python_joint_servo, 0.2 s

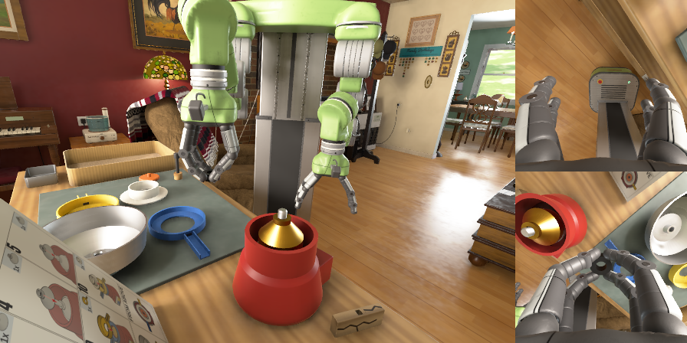R joints -8 25 80 9 116 152 -151, 595 -129 227, -1 -1 -100, 9 -100 1, 3, tips 20 -8 145, 18 11 145, -18 10 145, -18 -11 145. L joints -15 -45 80 81 114 155 -141, 369 123 73, 0 0 -100, 0 -100 0, 126, tips 18 74 147, 18 -74 147, -18 -74 147, -18 74 147. Torso joints 637. Base. Camera 1036 12 395, -93 -11 -34, -13 99 4
right.servo_j([-0.137, 0.444, 1.388, 0.155, 2.030, 2.649, -2.635])
right.gripper.move(0.003)
right.move_thumb(0.020, -0.008, 0.145)
right.move_index(0.018, 0.011, 0.145)
right.move_middle(-0.018, 0.010, 0.145)
right.move_ring(-0.018, -0.011, 0.145)
left.servo_j([-0.255, -0.790, 1.390, 1.415, 1.989, 2.703, -2.468])
left.gripper.move(0.126)
left.move_thumb(0.018, 0.074, 0.147)
left.move_index(0.018, -0.074, 0.147)
left.move_middle(-0.018, -0.074, 0.147)
left.move_ring(-0.018, 0.074, 0.147)
torso.move(0.637)
base.move(0.000, 0.000, 0.000)

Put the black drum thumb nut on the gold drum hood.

right.servo_j([-0.239, 0.623, 1.219, 0.149, 2.041, 2.641, -2.795])
right.gripper.move(0.000)
right.move_thumb(0.018, 0.005, 0.139)
right.move_index(0.018, -0.010, 0.135)
right.move_middle(-0.018, -0.010, 0.135)
right.move_ring(-0.018, 0.010, 0.135)
left.servo_j([-0.254, -0.798, 1.405, 1.410, 1.983, 2.711, -2.475])
torso.move(0.635)
